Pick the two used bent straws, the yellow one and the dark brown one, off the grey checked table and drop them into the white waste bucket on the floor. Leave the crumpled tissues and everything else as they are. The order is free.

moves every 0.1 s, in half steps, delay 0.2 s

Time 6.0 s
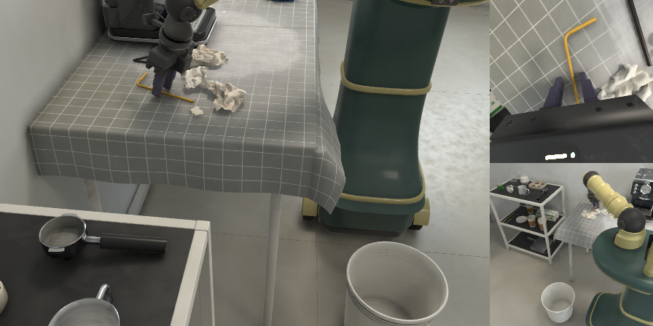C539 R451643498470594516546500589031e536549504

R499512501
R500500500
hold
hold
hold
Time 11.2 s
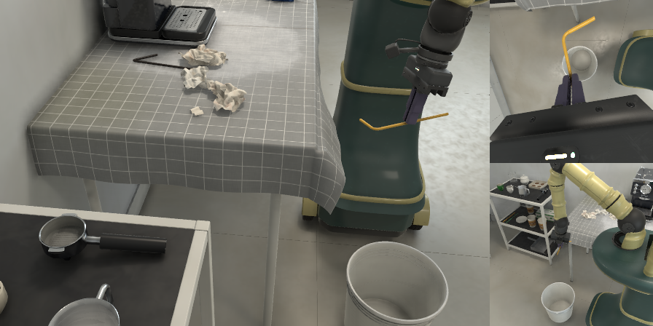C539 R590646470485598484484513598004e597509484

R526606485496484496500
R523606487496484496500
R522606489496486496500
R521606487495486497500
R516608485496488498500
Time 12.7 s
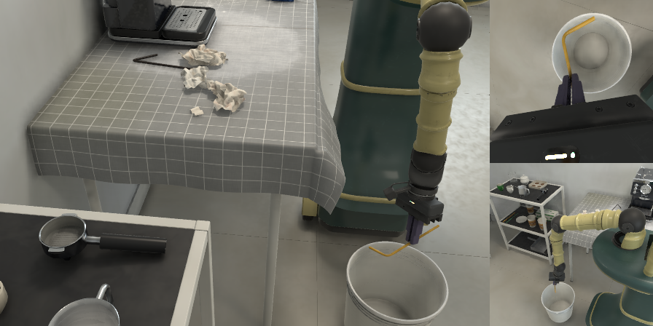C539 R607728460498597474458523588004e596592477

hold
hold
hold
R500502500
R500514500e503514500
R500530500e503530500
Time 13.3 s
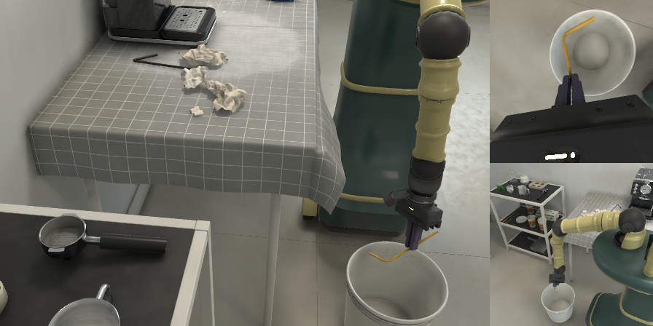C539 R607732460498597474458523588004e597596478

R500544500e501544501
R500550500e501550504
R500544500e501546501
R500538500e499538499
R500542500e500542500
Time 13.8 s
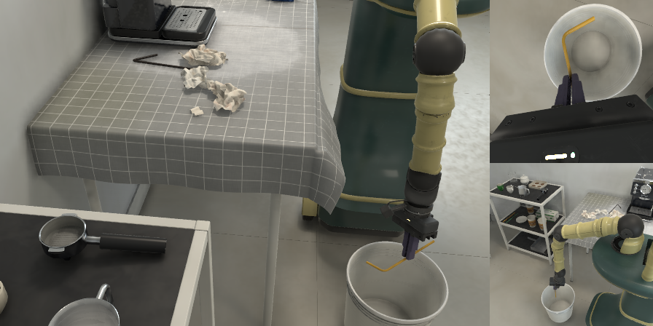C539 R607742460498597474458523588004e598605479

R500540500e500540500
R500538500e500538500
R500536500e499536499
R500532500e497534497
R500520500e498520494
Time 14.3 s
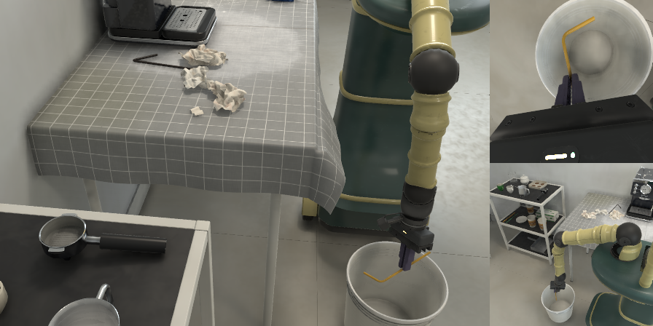C539 R607753460498597474458523588004e598616479

R500506500
hold
hold
hold
hold
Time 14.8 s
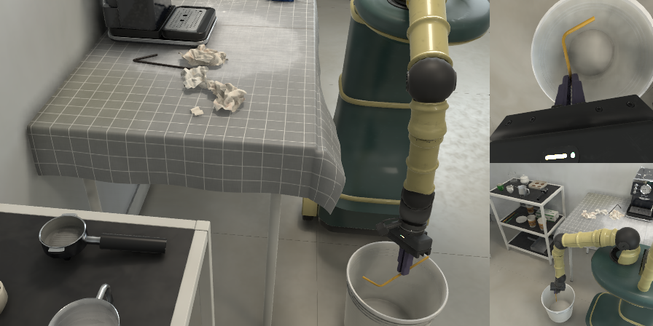C539 R607756460498597474458523588004e597621478

R500500500500500500527
hold
hold
hold
R499494501
R494484502
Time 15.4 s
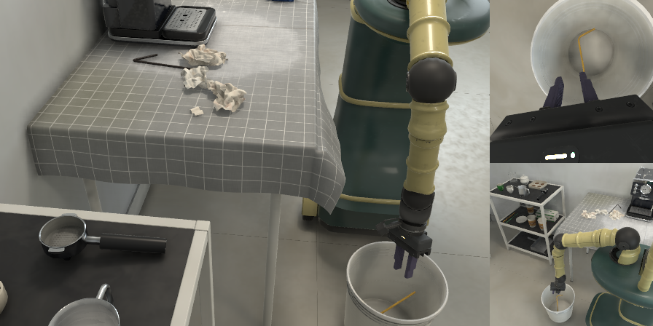C539 R607756460498597474458523588031e597621478

R488468505
R484448509
R478430511
R472412514
R469402517500502500500
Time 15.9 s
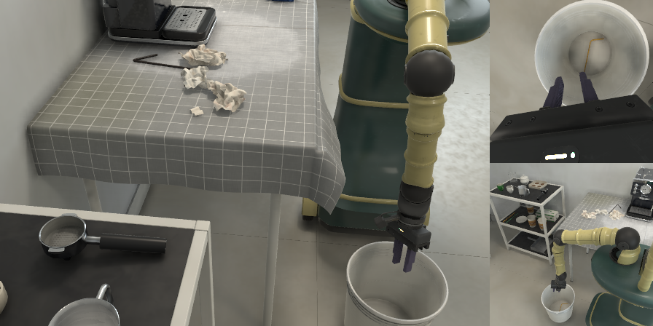C539 R605750461498597474458523588031e594614476

R468398518503504500500
R466396519503506500500
R468396521504508502500
R466394519504508502500
R466396519504510502500
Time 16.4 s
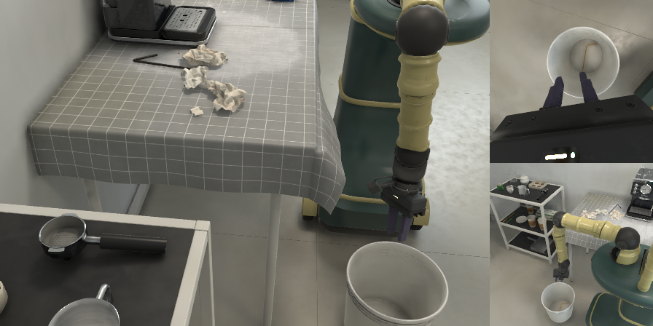C539 R597723465498597475460523589031e583589473

R465398521503510500500
R465398521504510502500
R465398521504510502500
R466398519504510502500
R463398522503510503500
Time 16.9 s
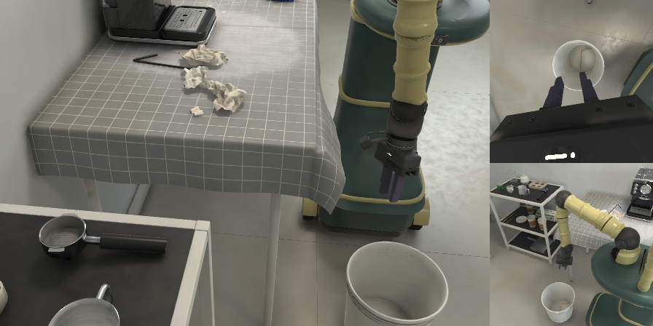C539 R589698470495597477467520592031e578559478

R463398522503512503500
R462400523504512502500
R459400523506512500500
R457402524504512502500
R454404527504512502500
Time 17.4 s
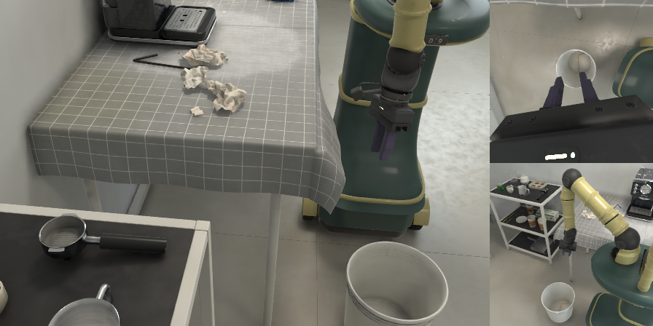C539 R578667476490598481477516596031e579530492

R451406530504512502500
R444410531504512502500
R436418533504512502500
R428428537504512502500
R418438540504512502500
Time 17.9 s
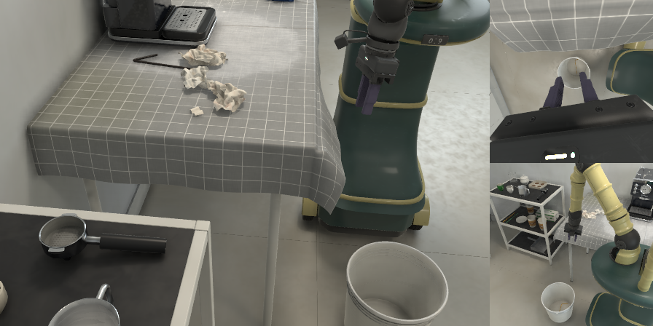C539 R564641483487598486487512598031e586508511

R411450541504512502500
R404462542504512502500
R401470542504512502500
R398474542504512502500
R398480542504510502500
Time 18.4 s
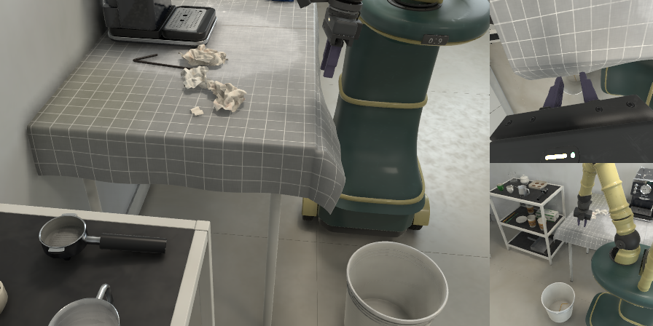C539 R542625494485598491498509600031e585500524

R398482542504510502500
R398484542503512503500e451514511
R396486542504512504500e448518511
R397492541504510502500e446524505
R397494541504510502500e445530504
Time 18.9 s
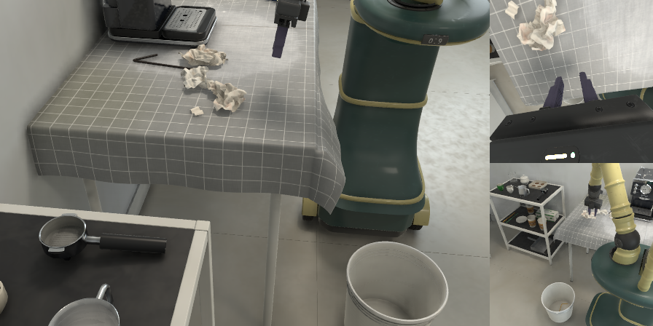C539 R514620505483598496509505599031e573502528

R397498541503510503500e442534504
R397502541503510503500
R397508541503510503500
R397514541503508503500
R400520541501508501500
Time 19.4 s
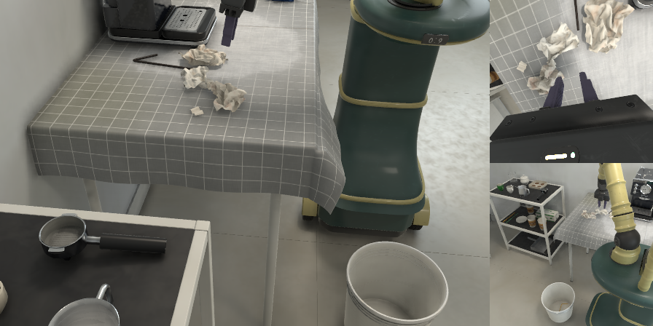C539 R486619517481598501518502598031e557511529

R401528539501506501500
R403536538503506503500
R409540536
R417544533
R430544530
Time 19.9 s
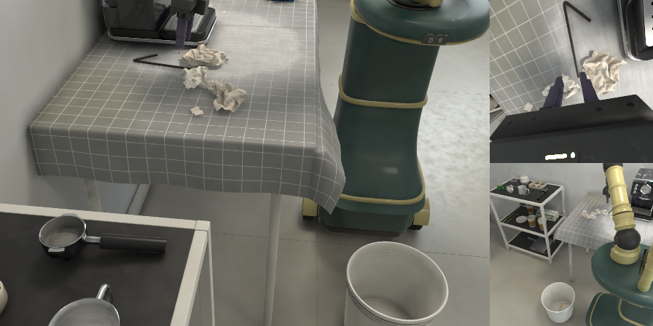C539 R461625527481598504525500597031e538528532

R445542522
R459532515
R474524510
R484514506
R494506502
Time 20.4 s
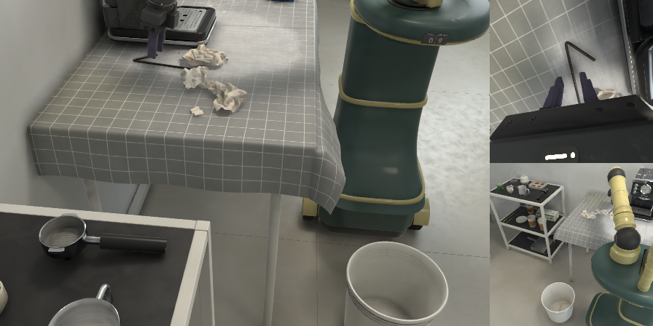C539 R442636534480598505526500597031e525547537

hold
hold
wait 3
R500502500
R500508500
R500510500
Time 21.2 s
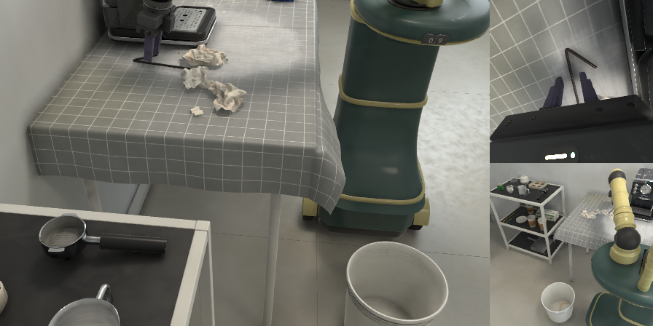C539 R439639536480598505526500597031e524550538

R500510500501500499500
R500510500
R500510500
R500510500
R500510500
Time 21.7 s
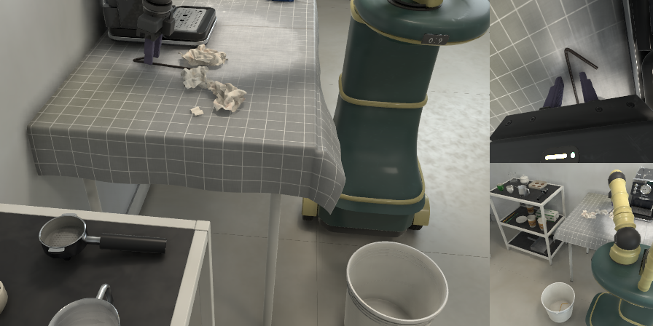C539 R439641535480598506526500597031e523552538

R500510500
R500510500
R500510500
R500500500
hold
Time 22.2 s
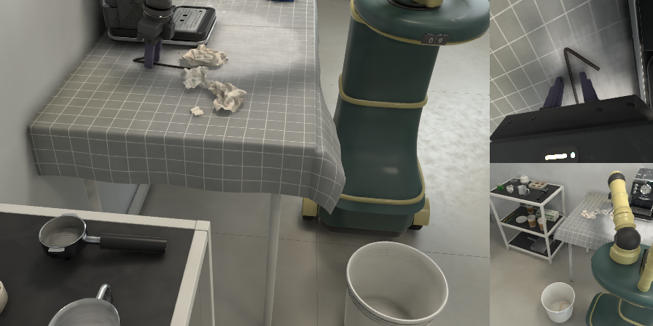C539 R439644535480598506526500597031e523553538

hold
hold
hold
hold
R500500500500500500468
hold
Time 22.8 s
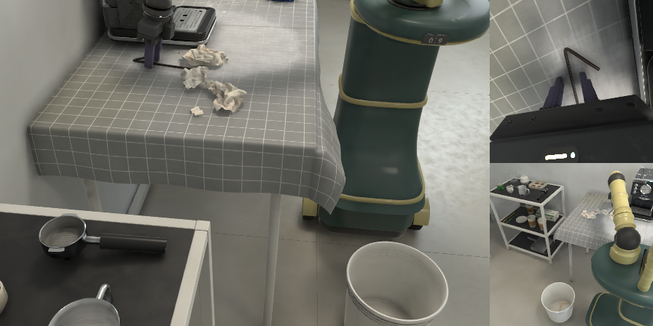C539 R439644535480598506526499597031e523553538

R500500500
hold
hold
R500492500
R500480500
R504462499
